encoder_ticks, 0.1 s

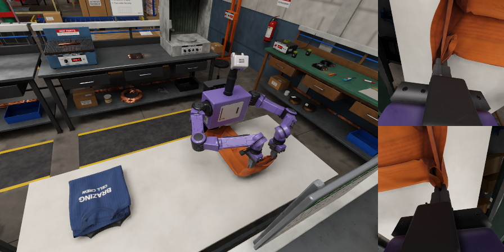R joints 86 31 103 98 -58 -121 16, 520 -82 990, 14 0 -99, 99 1 14, 4. L joints 82 35 107 102 35 125 110, 516 110 991, 14 0 -99, -99 -1 -14, 3. Torso joints 730. Base. Camera 939 -776 1909, -65 35 -67, 42 91 7
3028,2404,3216,3167,1390,676,2227,4,2983,2452,3269,3204,2446,3471,3295,3,730,0,0,2048

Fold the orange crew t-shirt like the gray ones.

3030,2406,3215,3172,1391,676,2231,7,2984,2454,3270,3210,2445,3472,3298,0,730,-3,0,2048
